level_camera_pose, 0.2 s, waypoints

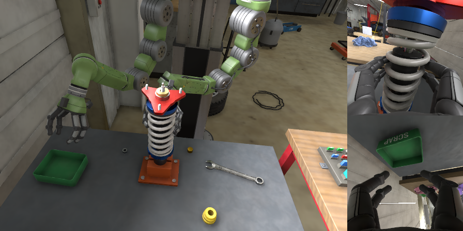R -351 564 516, -27 77 -58, 91 1 -42, 66, tips 19 -41 147, 18 41 146, -18 41 147, -18 -40 146. L -9 467 498, -8 0 -100, -98 -18 8, 56, tips 17 37 145, 18 -35 146, -18 -51 147, -18 40 146. Base. Camera 726, 4 65 76, 100 -6 0
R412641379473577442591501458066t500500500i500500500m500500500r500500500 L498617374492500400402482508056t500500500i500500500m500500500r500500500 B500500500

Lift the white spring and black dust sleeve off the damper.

R412641379473577442591501458055t500505500i500493500m500493500r500507500 L498616375492500400402482508042t501468490i500552474m500563478r500442473
